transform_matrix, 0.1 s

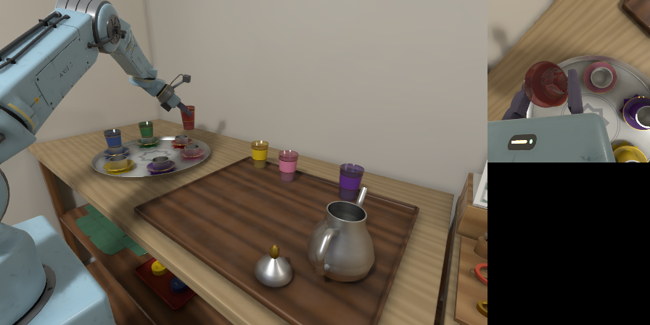R 691 325 150, 61 -38 -69, -53 -85 0, 54. Base. Camera 104 -438 346, 70 60 -39, 65 -76 0
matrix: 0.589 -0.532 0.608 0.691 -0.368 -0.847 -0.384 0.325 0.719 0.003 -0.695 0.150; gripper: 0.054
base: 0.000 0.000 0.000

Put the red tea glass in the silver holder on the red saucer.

matrix: 0.605 -0.495 0.624 0.691 -0.342 -0.869 -0.357 0.369 0.719 0.003 -0.695 0.133; gripper: 0.044
